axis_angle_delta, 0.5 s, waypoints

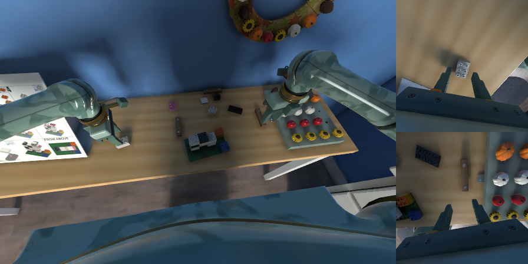R 421 -313 92, 0 0 -100, 15 -99 0, 46. L 437 254 58, 0 -1 -100, -97 -25 0, 46. Base. Camera 166 -9 529, 47 -6 -88, -13 -99 0

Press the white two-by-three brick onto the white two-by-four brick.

right position: 0.0 0.0 0.1; rotation: -0.86 0.47 0.22 0.4
left position: -0.1 1.1 -1.8; rotation: 0.40 -0.90 0.16 0.1
base: 0.0 0.0 0.0
